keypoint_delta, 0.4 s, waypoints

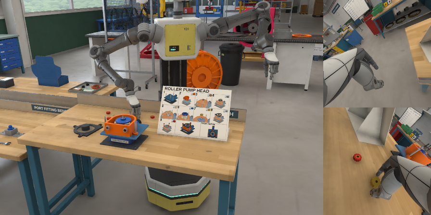R -188 769 1866, 0 100 0, 42 0 -91, 30, tips 13 19 134, 17 83 135, 6 47 80, -11 44 71. L 656 478 1771, -1 100 0, -18 0 98, 24, tips 14 -23 134, 16 -79 135, 7 -47 80, -11 -44 72. Base. Camera 1638, -1 35 93, 100 2 0

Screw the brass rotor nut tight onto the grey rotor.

R500500500505500489495500510t502509500i500492500m500500500r500500500 L500500499502501497500501506t500500501i500500499m500500501r500500500 B500500501
